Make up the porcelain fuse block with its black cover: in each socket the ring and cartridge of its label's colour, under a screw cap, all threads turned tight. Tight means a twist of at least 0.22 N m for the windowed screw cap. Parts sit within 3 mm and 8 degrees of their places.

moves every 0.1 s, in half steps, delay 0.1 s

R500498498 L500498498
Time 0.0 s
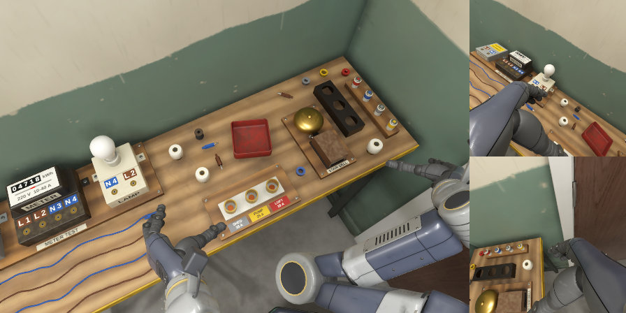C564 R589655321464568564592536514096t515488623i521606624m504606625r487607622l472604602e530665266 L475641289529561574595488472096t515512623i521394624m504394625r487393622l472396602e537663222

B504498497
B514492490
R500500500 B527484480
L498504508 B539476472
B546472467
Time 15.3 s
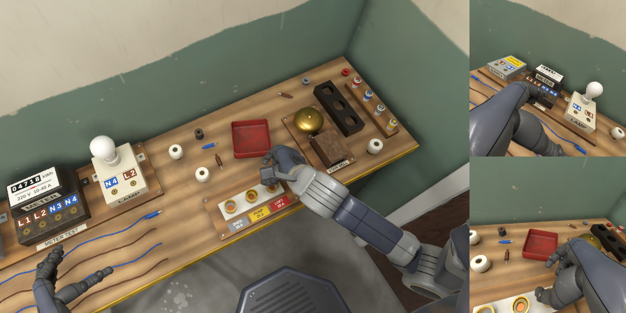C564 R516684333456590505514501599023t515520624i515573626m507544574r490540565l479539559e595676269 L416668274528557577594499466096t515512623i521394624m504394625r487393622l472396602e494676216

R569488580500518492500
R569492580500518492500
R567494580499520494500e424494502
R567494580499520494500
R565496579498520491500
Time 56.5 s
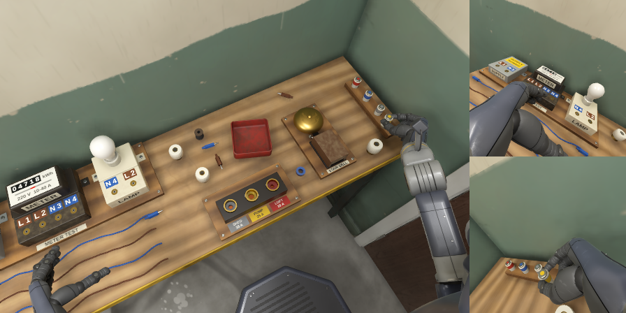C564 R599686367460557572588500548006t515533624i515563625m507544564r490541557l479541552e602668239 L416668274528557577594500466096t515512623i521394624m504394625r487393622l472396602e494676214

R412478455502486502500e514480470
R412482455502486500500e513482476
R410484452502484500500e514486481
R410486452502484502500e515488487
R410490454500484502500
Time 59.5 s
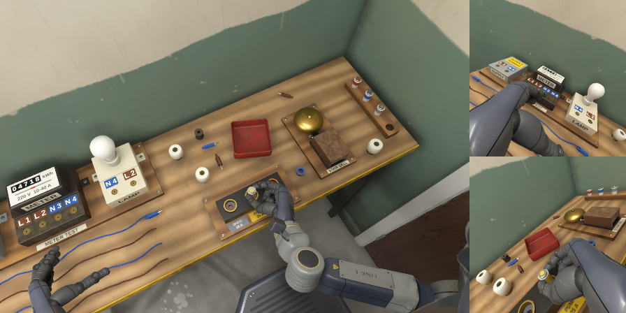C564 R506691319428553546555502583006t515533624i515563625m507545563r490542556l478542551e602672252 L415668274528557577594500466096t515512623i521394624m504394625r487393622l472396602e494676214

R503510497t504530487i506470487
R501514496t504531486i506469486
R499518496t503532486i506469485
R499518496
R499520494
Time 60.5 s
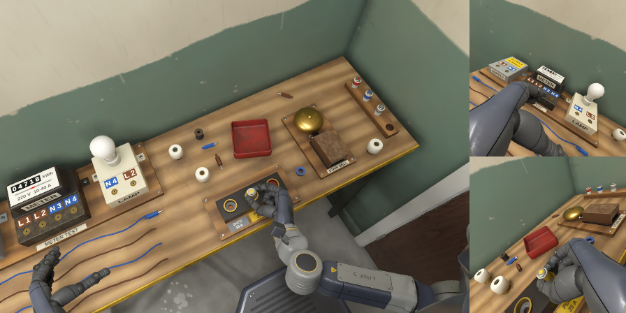C564 R507694319428551547555501583005t518534624i517562625m507545563r490543556l478542551e603672252 L416668274528557577594500466096t515512623i521394624m504394625r487393622l472396602e494676214

R500498500
R500498500
hold
R502500498
Rt504532485
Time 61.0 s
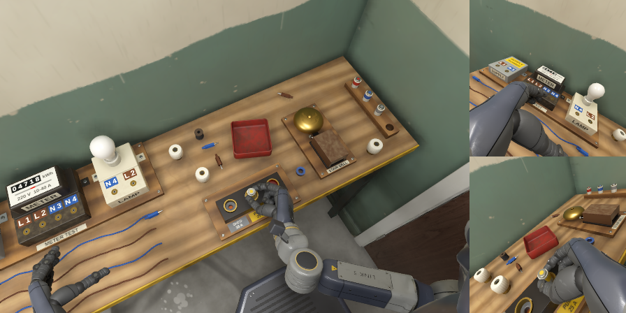C564 R506694319429553546555502583005t516533624i516562625m507545563r490543556l478542551e603672252 L415668274528557577594500466096t515512623i521394624m504394625r487393622l472396602e494676214

R502500500t503525490i504476490
Rt501509498i501491498
R502498500t500499500i499501500
R502496500t499498500i497502500
R502494500t500497499i499503499
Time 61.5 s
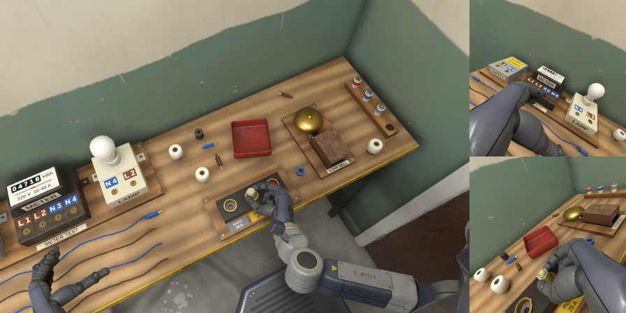C564 R506694319429553546555502583008t516532624i517564626m507545563r490543556l478542551e603672252 L415668274528557577594500466096t515512623i521394624m504394625r487393622l472396602e494676214

R502478500t500496500i500503500
R510462502t500494500i499504500m500499503r500499502l500499501
R534454515498504498500t500493500i499504500m500499507r500497504l501497503
R561452529497508495500m500498507r500498506l500498505
R581458540497510495500t500497500m500500506r500499504l500500504
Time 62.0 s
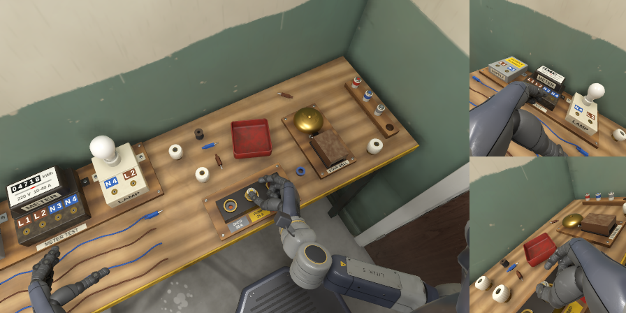C564 R511685321430554547557502582017t516524624i515569625m507544568r490541559l479539553e603672250 L415668274528557577594500466096t515512623i521394624m504394625r487393622l472396602e494676214

R593468544497512495500m500500505l500500503
R598476548497514493500m500500502r500500502
R598482549495514493500m500500502l500500502
R596488549495514493500r500500502
R598492549495516493500r500500502l500500502
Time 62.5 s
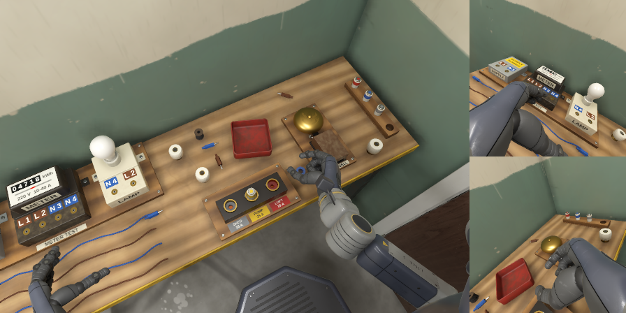C564 R536678334439560552566502575019t515522624i515570625m507543573r490541564l478539558e607666238 L416668274528557577594500466096t515512623i521394624m504394625r487393622l472396602e494676214

R597494551493518492500r500500502l501500501
R597496551493518492500
R595498551493516492500
R595500551493516494500
R595502553493516494500
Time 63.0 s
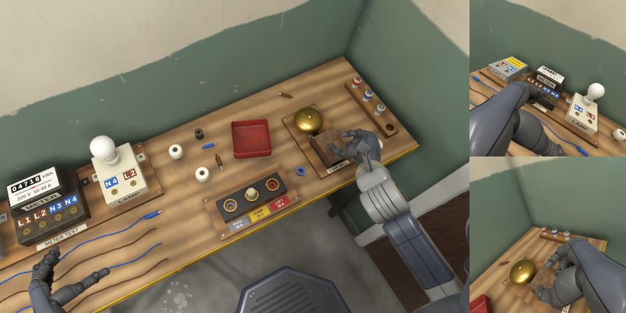C564 R563678349451567556576501565020t515522624i515570625m507543574r490541566l479539559e603665235 L416668274528557577594500466096t515512623i521394624m504394625r487393622l472396602e494676214

R597506553493516492500
R595508553493516492500
R593512553493516494500
R593516555493514496500
R590522556493514496500
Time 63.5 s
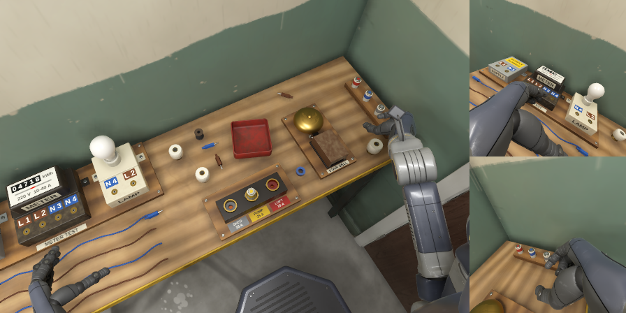C564 R589680364463573558585501553020t515522624i515570625m507543574r490541566l479539559e594672245 L416668274528557577594500466096t515512623i521394624m504394625r487393622l472396602e494676214

R579528554495512495500
R565532549495510495500
R542532535497508497500
R520526523
R506514509500502498500
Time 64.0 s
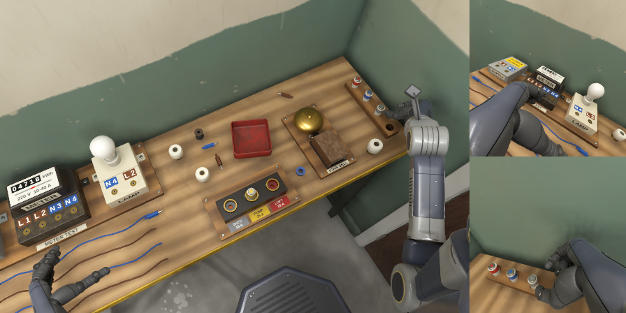C564 R605689377470577557589501545020t515522624i515570625m507543574r490541566l479539559e588676261 L416668274528558577594500466096t515512623i521394624m504394625r487393622l472396602e494676214

hold
R498500498
hold
hold
hold
R494512509
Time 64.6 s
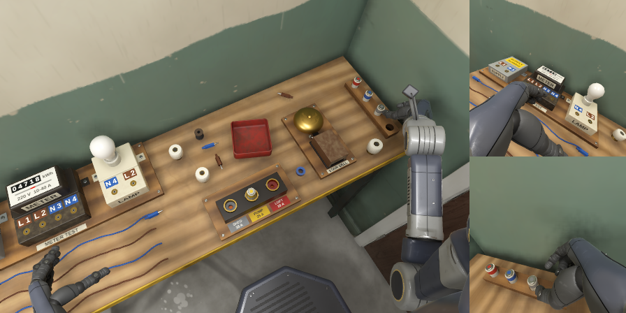C564 R606690378471577557589500545020t515522624i515570625m507543574r490541566l479539559e588676262 L416668274528557577594500466096t515512623i521394624m504394625r487393622l472396602e494676214

R488526518
R487534524500502500500
R489534524t500503500i500498500
R492526519t499511500i500490500
R493516513502498500500
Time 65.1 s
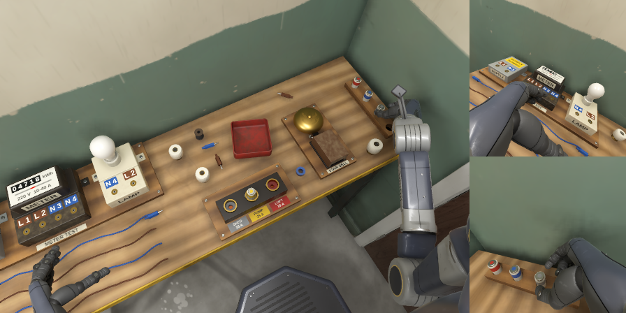C564 R603697383472577557590500544019t515523624i515570625m507543574r490541566l479539559e588676265 L416668274528557577594500466096t515512623i521394624m504394625r487393622l472396602e494676214

R497508505i500492500
R500504500500500500500t501504499i501495499
Rt501512496i502488496m500500497r500500497l500500498
Rt502519493i503481492
Ri503482493m500500497l501500497
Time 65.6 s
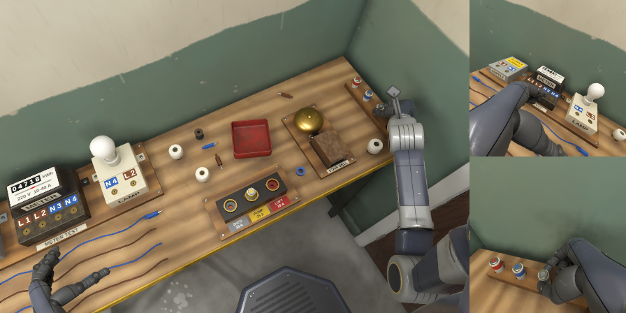C564 R602699385471577558589500545007t515531624i516563625m507543574r490541566l479539559e588676266 L416668274528557577594500466096t515512623i521394624m504394625r487393622l472396602e494676214

Rt501520493i503481493m500500497r500500497
R500498498m500500497l501501498
R500488498m500500497r500500497l500500498
R500478498
R500470498m500500497r500500497l500500498
